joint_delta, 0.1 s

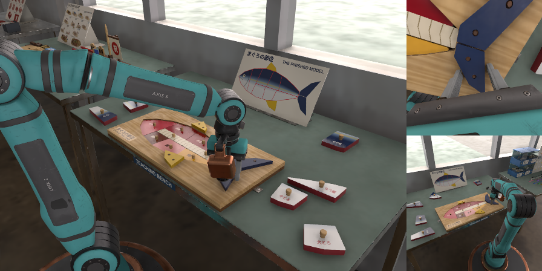R joints 43 -15 126 0 68 120, 370 -285 41, 0 0 -100, 29 -96 0, 54. Base. Camera -371 -709 663, 72 49 -49, 55 -83 -3

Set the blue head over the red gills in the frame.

R500497492500511500500 B500500500
